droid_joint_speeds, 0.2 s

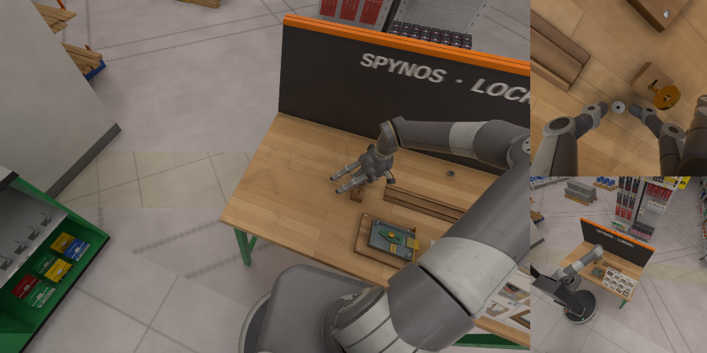R joints 38 64 45 97 -75 55 -98, 626 -51 880, 0 0 -100, -49 87 0, 34, tips 0 -30 176, 30 124 157, 0 28 178, -30 124 157. Torso joints 880. Base. Head 17 58. Camera 7 177 1735, 51 16 -84, 29 -96 0

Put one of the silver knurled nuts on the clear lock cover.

[-0.01, 0.04, -0.03, -0.01, -0.02, -0.04, 0.02, 0.77, 0.000, 0.000, 0.000, 0.000, 0.000, 0.000, 0.000, 0.000, 0.000, 0.000, 0.000, 0.000, 0.000, 0.000, 0.000, 0.00, 0.00, 0.00]
